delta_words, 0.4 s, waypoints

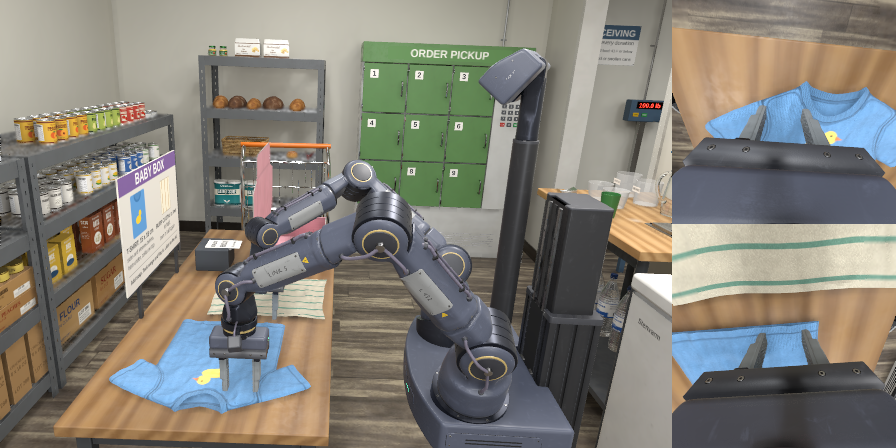R -168 625 1188, 0 100 0, 100 0 0, 50. L -171 625 883, 0 100 0, -100 0 1, 50. Base. Camera 666, 1 30 95, 100 -4 0

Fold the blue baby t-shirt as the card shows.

R down 27 near 6 tipaway 0 L right 1 down 26 near 2 tipaway 0 B500500500
